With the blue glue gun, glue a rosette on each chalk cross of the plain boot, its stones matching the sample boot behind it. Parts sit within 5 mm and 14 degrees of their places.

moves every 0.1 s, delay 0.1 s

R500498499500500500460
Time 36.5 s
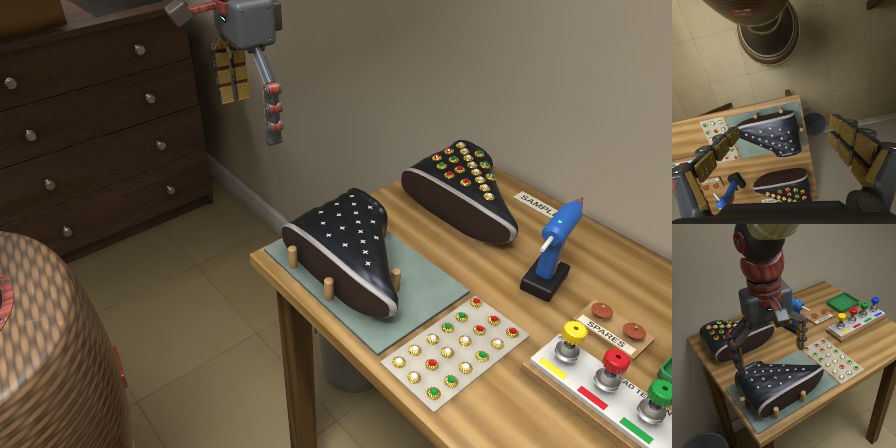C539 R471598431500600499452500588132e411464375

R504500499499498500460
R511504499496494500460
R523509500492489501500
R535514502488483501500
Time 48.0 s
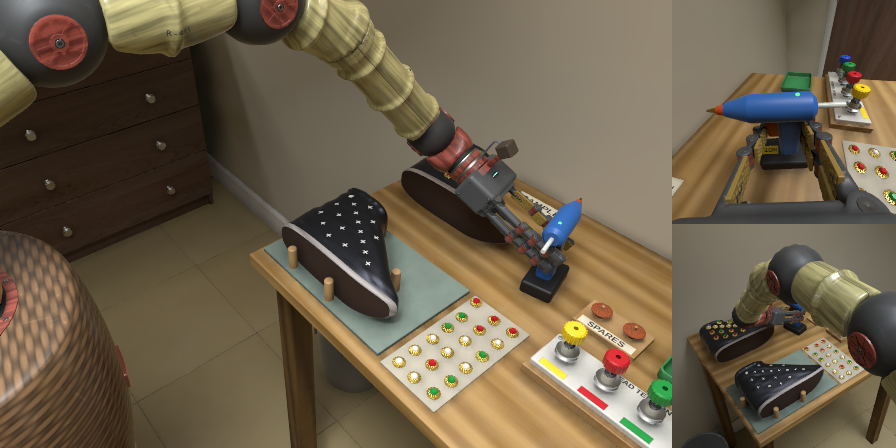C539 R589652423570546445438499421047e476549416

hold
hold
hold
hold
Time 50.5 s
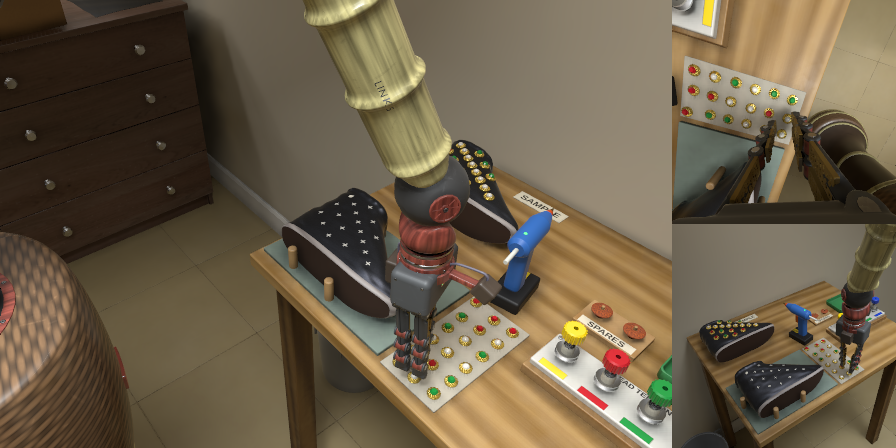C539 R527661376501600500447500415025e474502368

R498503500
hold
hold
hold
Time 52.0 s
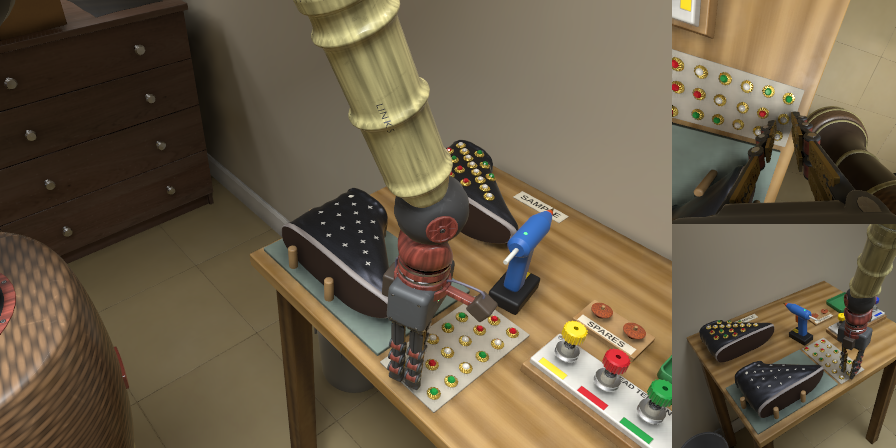C539 R526665376500600500447500415025e476504368

R498503500
hold
R499499500
hold
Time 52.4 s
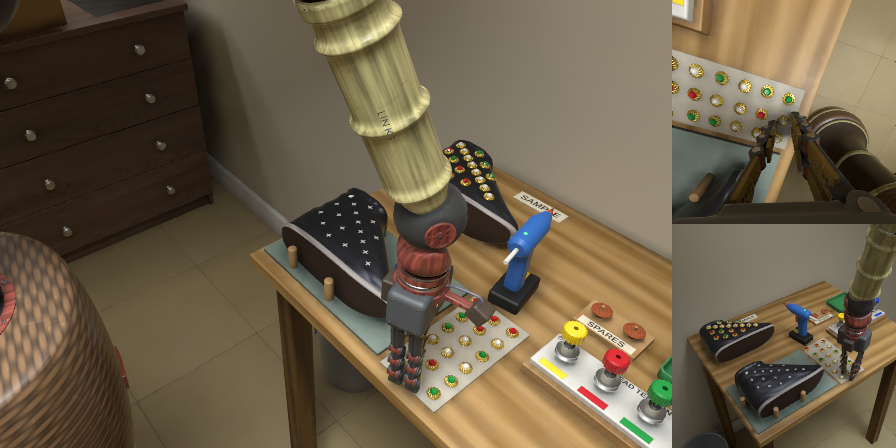C539 R526667376500600500447500415020e476505368

hold
hold
hold
R499489501
R498478503
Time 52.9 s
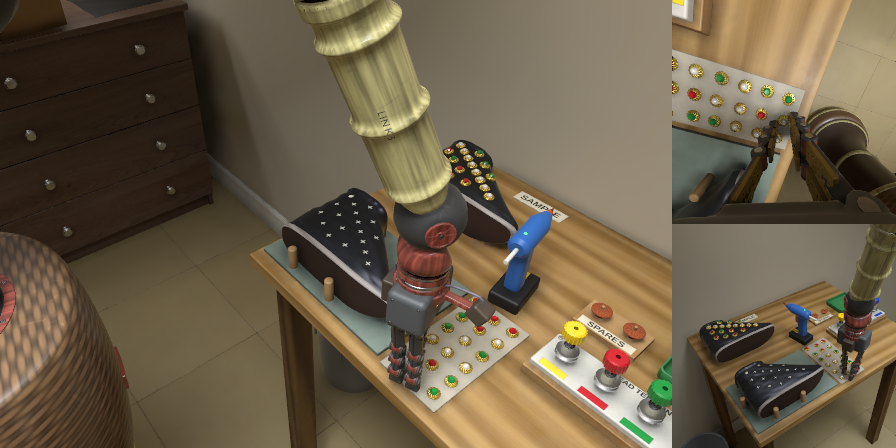C539 R526665376500600500447500415019e476504368

R496463509500500499500
R493453517499501498500
R491449530499501498500
R488453542498501498500
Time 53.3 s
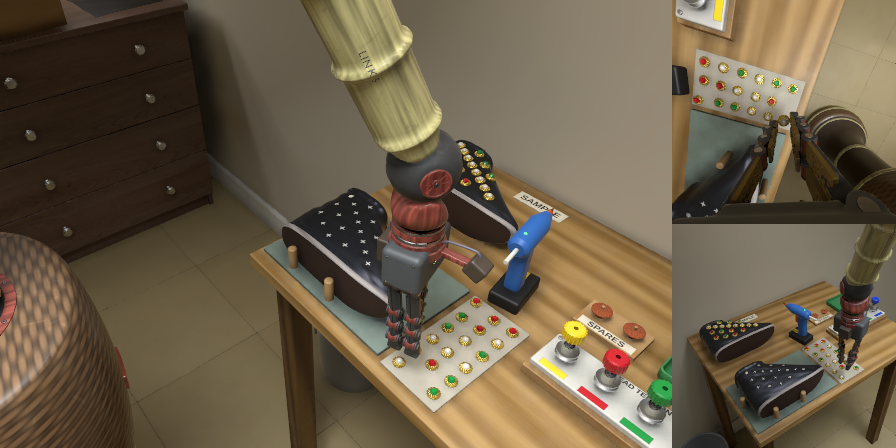C539 R524647384503600499446501416019e464491371

R485465553498501498500
R483477559499501498500
R482489562499501499500
R482495564500501499500
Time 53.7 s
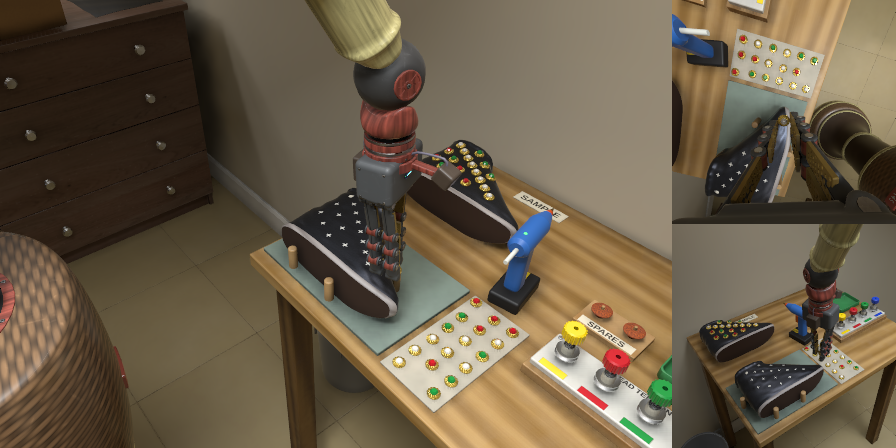C539 R518636408506600495445499417019e454485384

R481499564500501498500
R481499563
R481499563500501498500
R482500562
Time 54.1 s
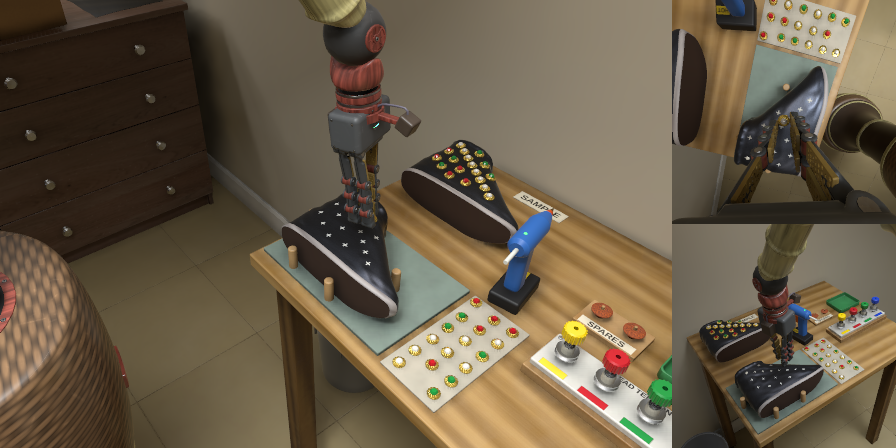C539 R510636437509599493443500418019e448488400

R484504556500500499500
R487508547500500499500
R492511532
R496511517501501499500
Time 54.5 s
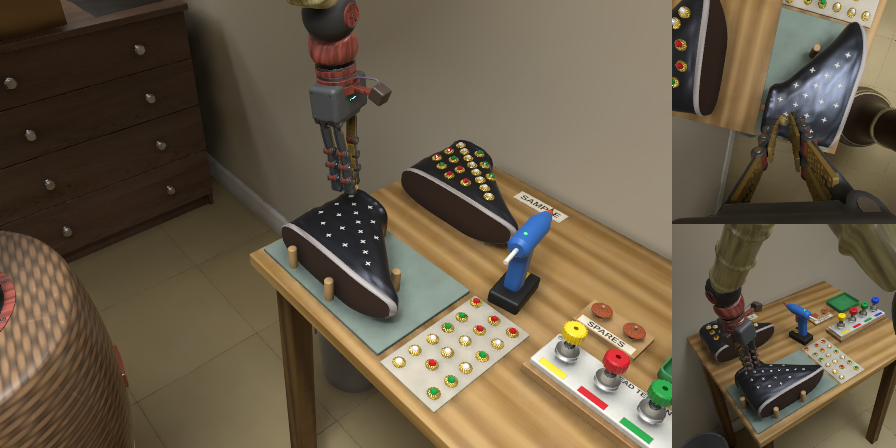C539 R505640458511599492443499418019e446495412

R499507506
R500502500
R500500498
hold
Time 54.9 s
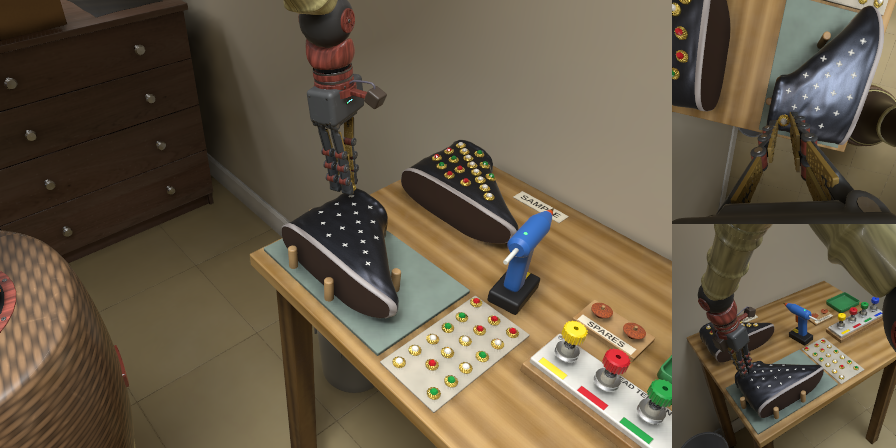C539 R505643460511599493442500418019e446496414

hold
hold
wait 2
R500498497
hold
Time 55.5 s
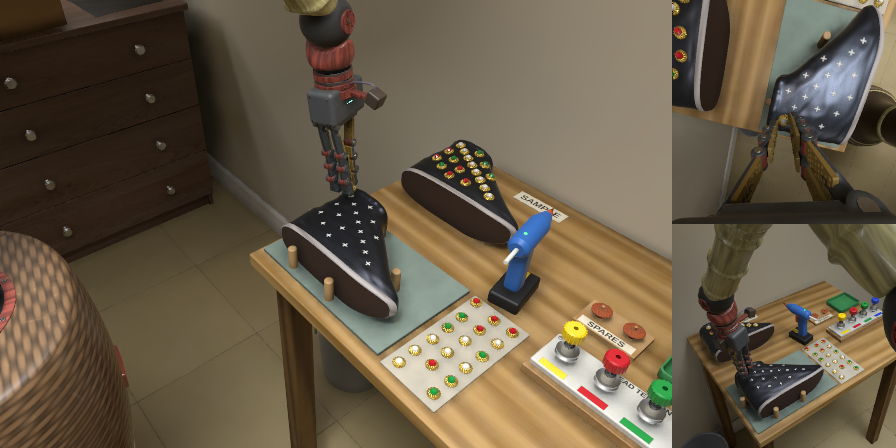C539 R505643460511599493442500418019e447497414

hold
hold
R500502498
R501505498
R501506498
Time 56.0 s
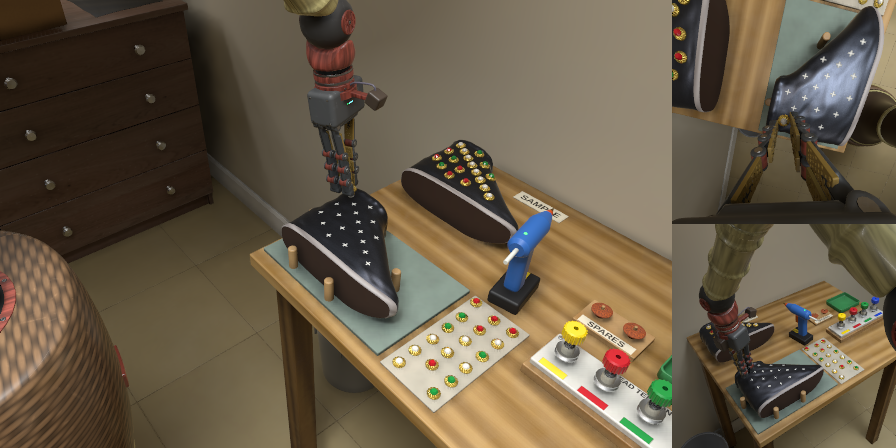C539 R505644459511599492442500418019e447497414

R501503499500499500510
R500501499501499500505
hold
hold
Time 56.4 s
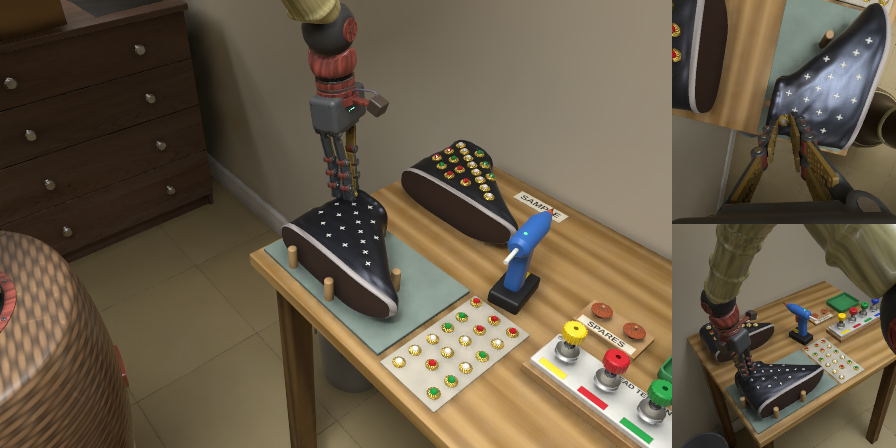C539 R506646459511599493443501418020e448498414

hold
hold
R500499499
hold
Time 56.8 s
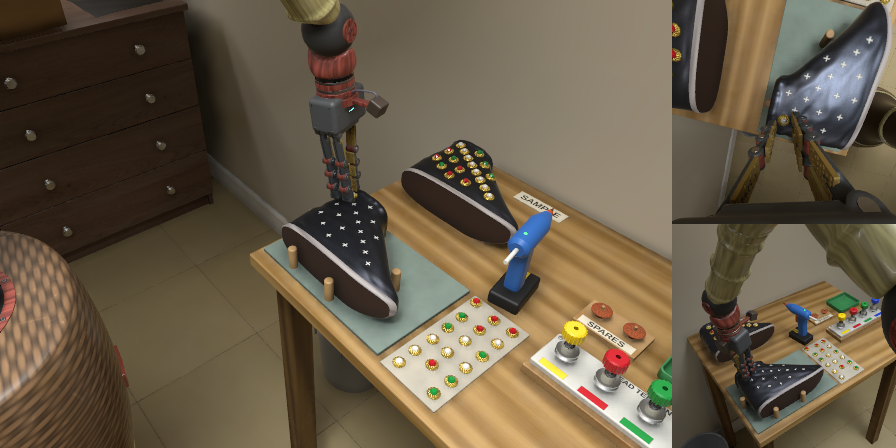C539 R506646459511599493443501418024e448498414

hold
hold
R498488499
R499479499499500499540
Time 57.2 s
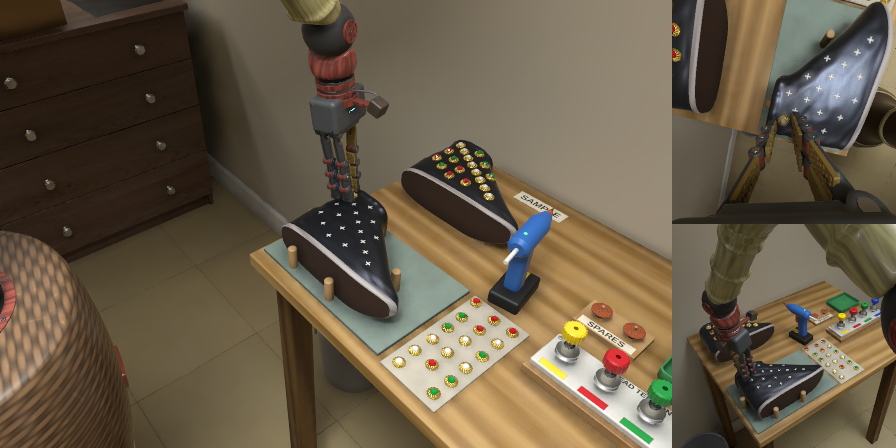C539 R505645459511599493443501418024e447497414

R508476497498501496540
R519482492495501494540
R536490487492501489540
R551497483489501485540
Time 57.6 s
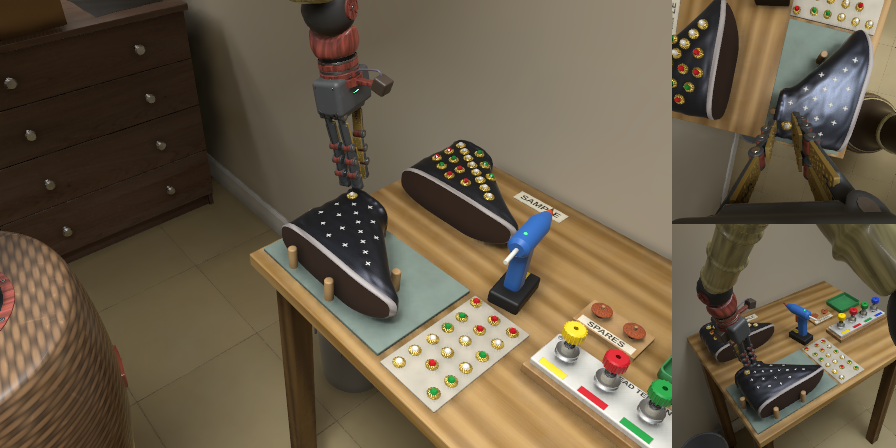C539 R514637456521597486442500418025e447496413

R560500479486501482540
R564499477485501479540
R565499477485501478533
R565498477485501478500
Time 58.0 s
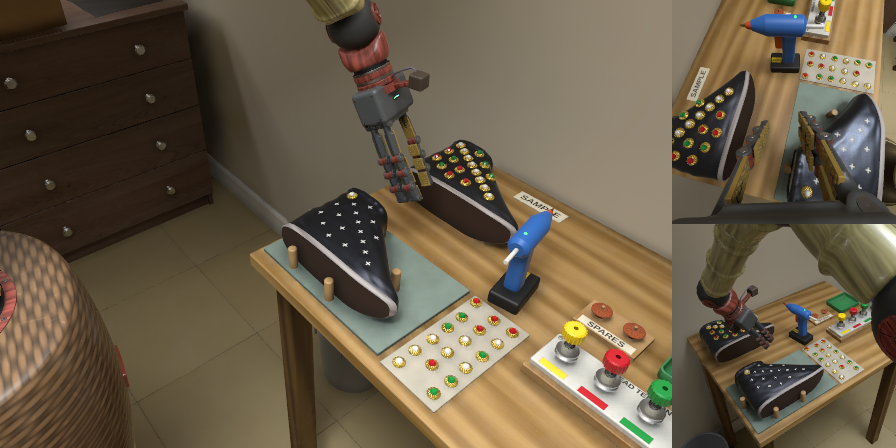C539 R541637447545583466441499419056e454508418

R566500476485501478500
R564503476486501479500
R557509476487501481500
R547513477489500483500
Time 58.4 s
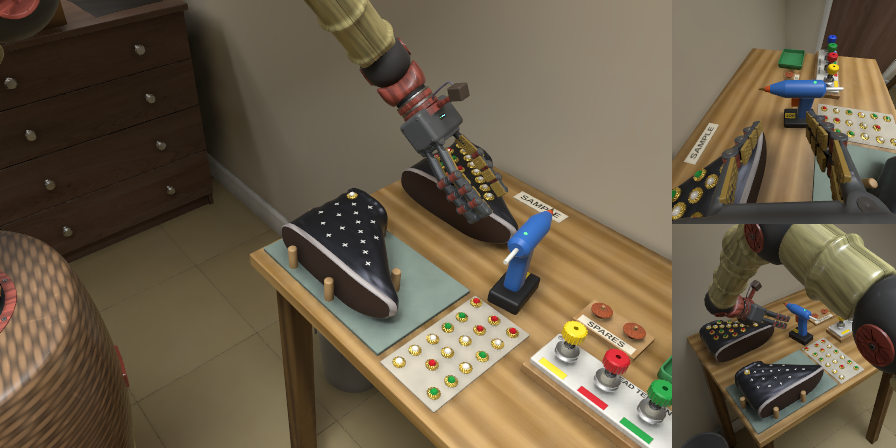C539 R569639437564558449439499421071e465528421

R531514482493500488500
R518511488496500492500
R507505493
R501502496
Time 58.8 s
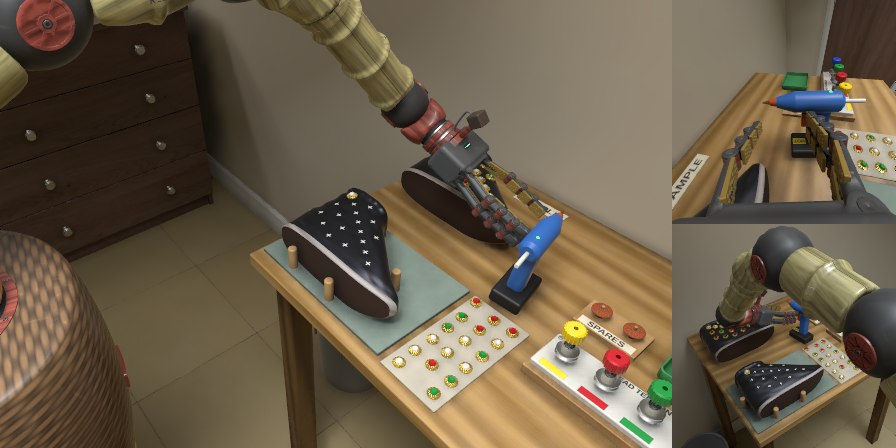C539 R578645432570546445438500421071e470540421

R500498499
hold
hold
hold
R494498493
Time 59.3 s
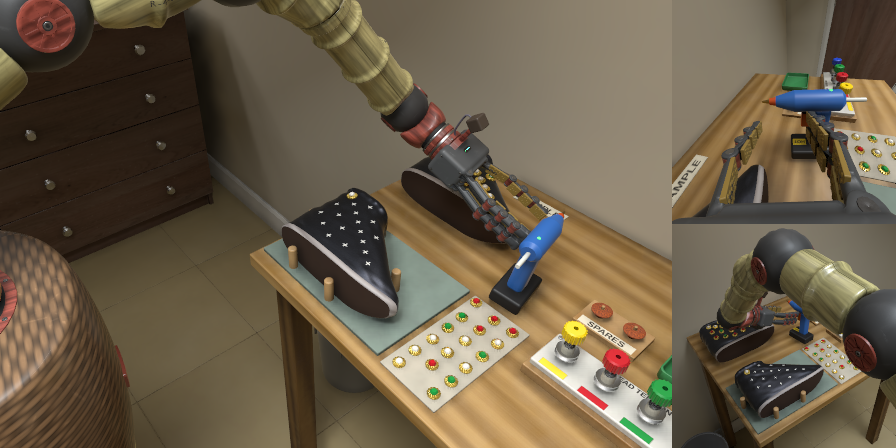C539 R578645432570546445439500421072e470540421

R487498487499501500500
R479498482
R475498479500502500500
R479497481
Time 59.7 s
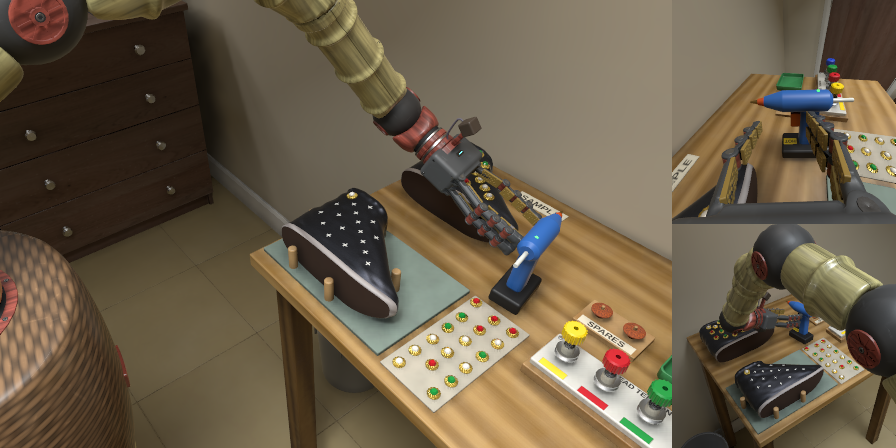C539 R572645427570545445438500422071e468534420

R486498486
R493499493500501500500
hold
R500498499
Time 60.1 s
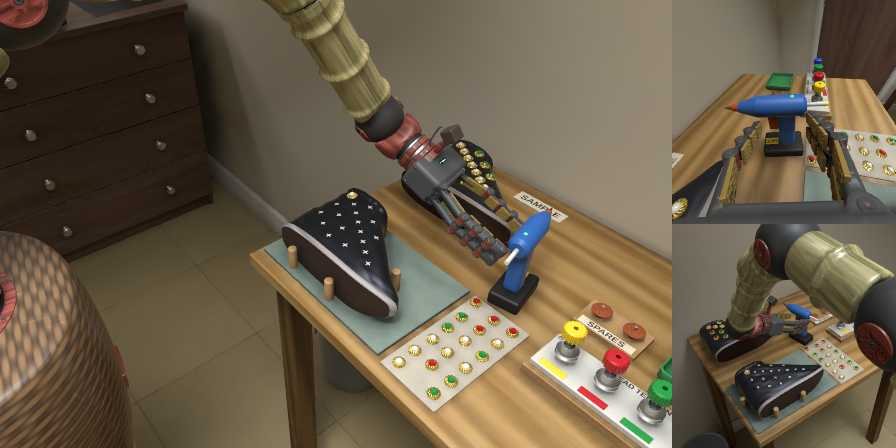C539 R566645422569545444437500422072e467531419

hold
R499498499
R496499501
R493500504
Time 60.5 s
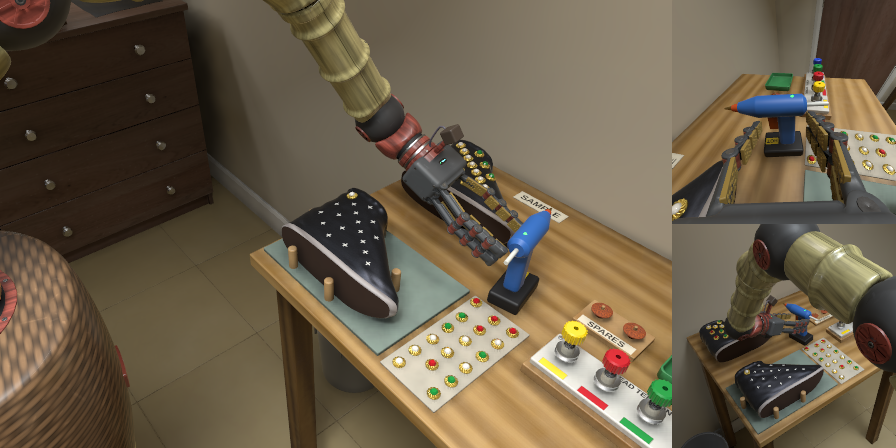C539 R566645422569545443437500423071e467531419

R491500504500499500500
R492500503
R495499501
hold
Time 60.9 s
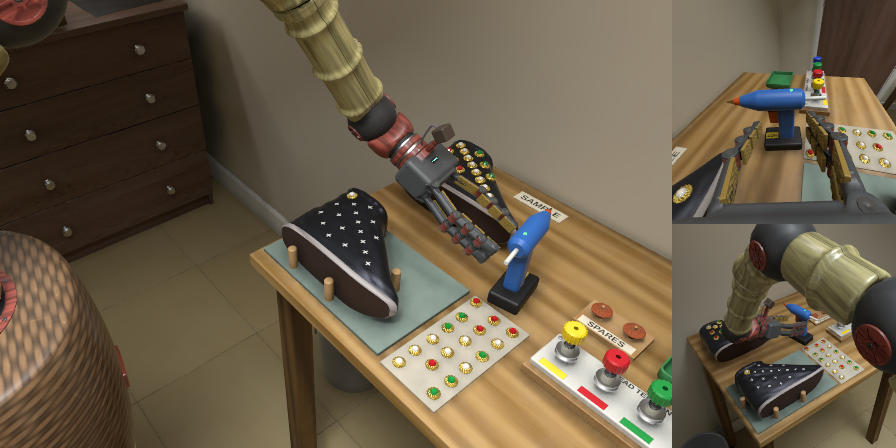C539 R563645425570545444437500422071e465531421

hold
R505503495
R510508491500499500500
R515511487
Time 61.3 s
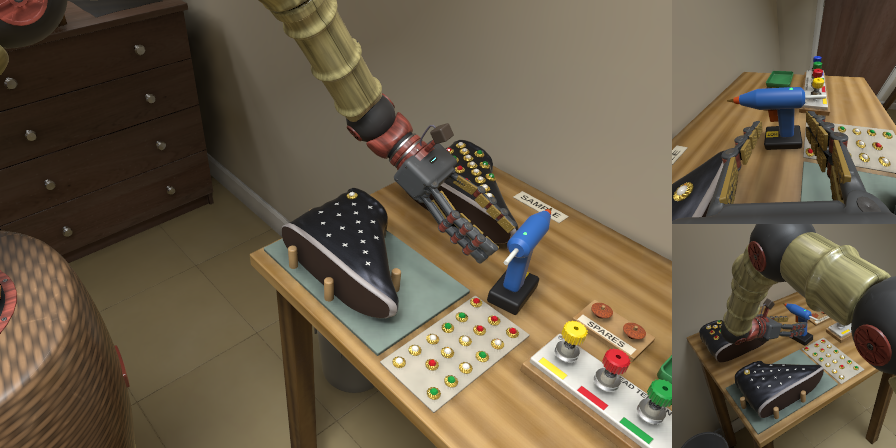C539 R564647424569545444437500422071e467533420

R517510485501499500472
R515509486
R511506489
R505502494
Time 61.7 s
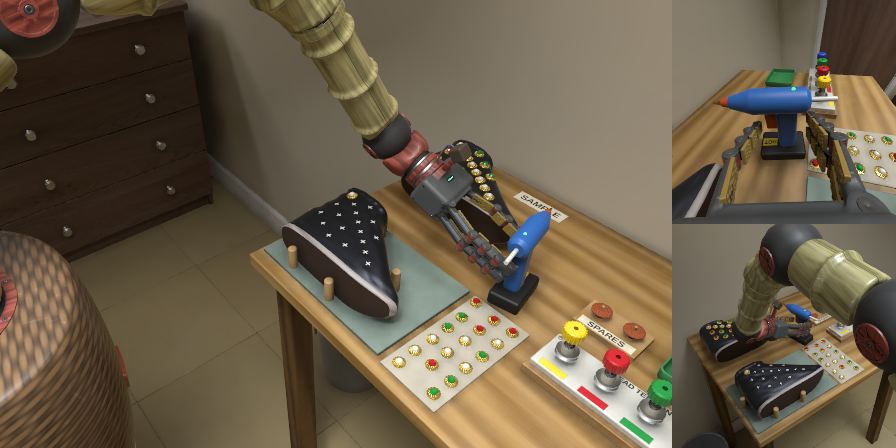C539 R571652418570546445438500421071e471537417

hold
hold
hold
hold
